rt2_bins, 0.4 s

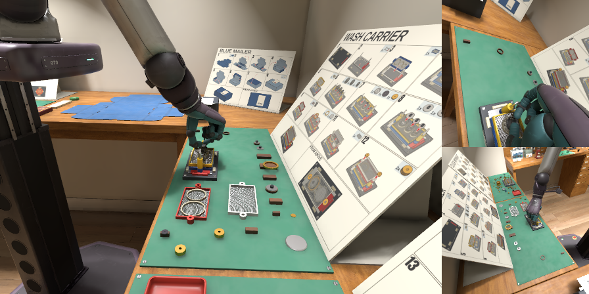R 508 33 924, 0 0 -100, 53 85 0, 1, tips 18 35 106, 19 57 108, 6 44 65, -10 42 58, -22 41 52. Base. Camera 690 -547 1186, -21 89 -39, 97 24 3

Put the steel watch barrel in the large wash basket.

0 128 128 126 128 128 128 255 128 127 129 128 129 129 128 128 128 128 128 128 128 128 128 128 128 128
